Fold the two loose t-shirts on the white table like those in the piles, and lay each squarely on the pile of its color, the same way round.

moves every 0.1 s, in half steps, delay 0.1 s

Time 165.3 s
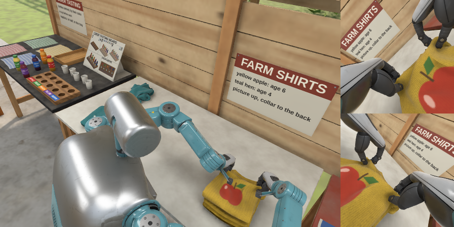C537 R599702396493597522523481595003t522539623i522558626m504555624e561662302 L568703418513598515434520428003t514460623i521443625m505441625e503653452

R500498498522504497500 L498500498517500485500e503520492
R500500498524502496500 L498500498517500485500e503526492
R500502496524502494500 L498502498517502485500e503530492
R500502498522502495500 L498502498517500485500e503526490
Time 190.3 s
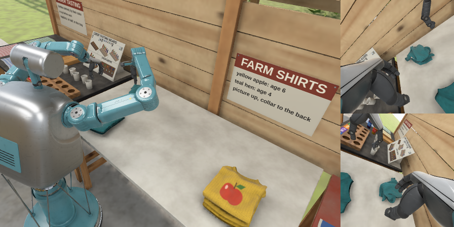C537 R452666555500600500475500597060t515509624i521584625m504584625e478642468 L393669568500600500457500410060t515491624i521416625m504416625e314636569

R503506508504504500500t500501500i500499500 L505504508502506498500t501499500
R507510518510510499500 L509508515506512496500t501498500
R510514523512512499500t500506500i500496500m500499500 L512514525508514493500t500499500i500501500m500501500
R510516527512510501500t500503500i500498500m500498500 L514516529506514494500t500499500i500502500m500502500
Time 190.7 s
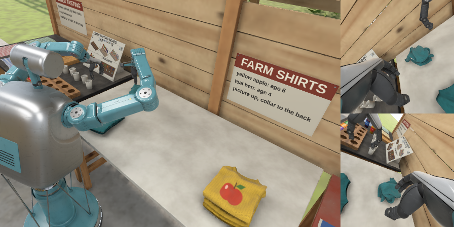C537 R452667557500600502477498597059t515510624i521584625m504584625e479642467 L394669570501600501454501411060t515491624i521416625m504416625e313637570

R512520533510510501500t500505500i500496500 L516518533506514494500
R515522537510512499500t501510499i500493500m500496500 L519518537508514493500t500499500
R513522541512512499500t500501500i500499500m500499500 L519520541508514493500
R513524543512510499500i500501500m500498500 L521522543505514492500
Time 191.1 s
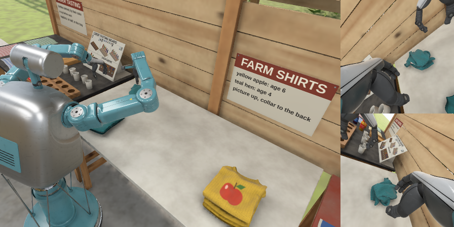C537 R455671565501599511486489598049t515516624i521579625m504582625e479644469 L397673577506600506444509417057t515489624i521418625m504418625e311642572

R515526545512510499500 L523524545505514492500t500495500i500503500m500502500
R517528547512512499500t500499500i500499500m500498500 L523524547508514493500t500498500i500502500
R517528549512512499500i500499500e495506522 L525526546508514493500t500494500i500503500e496520504
R517528551512510499500t500501500i500498500m500498500 L525526546506514494500t500499500i500501500
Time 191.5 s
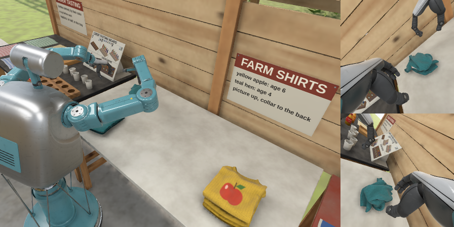C537 R458676574502598519494481598050t515515624i521579625m504580625e478647473 L402678587512599510437515424052t515486624i521420625m504419625e309648574

R517528549512510499500t500505500i500498500 L523524549506514494500t500501500
R517530549512512501500t500502500m500498500 L523524549507514491500t500501500m500501500
R517528547512512501500t500504500i500497500 L523524547507514491500
R515526547512510499500t501510499i500493500m500496500 L523524547508514493500
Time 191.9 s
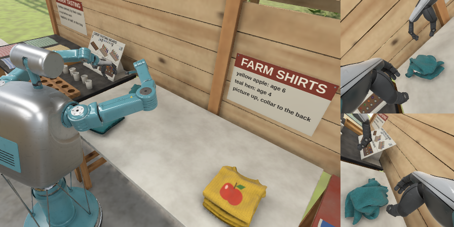C537 R461682584504597526501474597045t515518624i521577625m504578625e477649479 L407683596516598512431520431050t515486624i521421626m504419625e309653574

R513526545512510499500t500502500i500499500m500499500 L523522543508514493500i500501500m500501500
R513524541512512499500t500506499i500496500m500497500 L521522541506514494500
R513522537512512499500t499496500i500502500m500499500e492512523 L519520539505514492500t500495500i500503500m500502500
R512520535512512499500i500500501m500498500e491512521 L516518535507514491500t500498500i500502500
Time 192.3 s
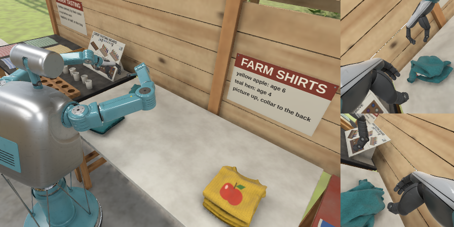C537 R465688595506594534510466593036t516523624i521573625m504575625e475653485 L413688606523596515424527441050t515486624i521421626m504421625e311658574

R510516531512512499500t500496501i500501500 L514516529508514493500t500495500i500504500m500502500
R510514525512512499500t500500501i500499500m500499500 L512512525508514493500t500501500i500501500m501500500
R507512520512510499500t500504500i500497499 L509510519506514494500t500501500m500501500
R505510514512510499500t500501500i500499500 L507510514506514494500i500499500
